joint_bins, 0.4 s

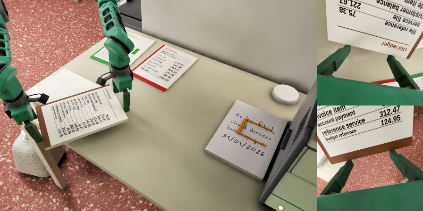R joints 6 5 46 42 148 112 53, 537 -271 69, 1 8 -100, 100 -9 0, 104. L joints -16 27 18 46 149 109 66, 566 49 68, 0 -8 -100, -100 9 0, 104. Torso joints 491. Base. Camera 1256 -204 801, -58 36 -73, 52 85 0

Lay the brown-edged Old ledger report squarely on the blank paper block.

128 128 128 128 128 128 128 255 128 128 128 128 128 128 128 255 128 129 128 128
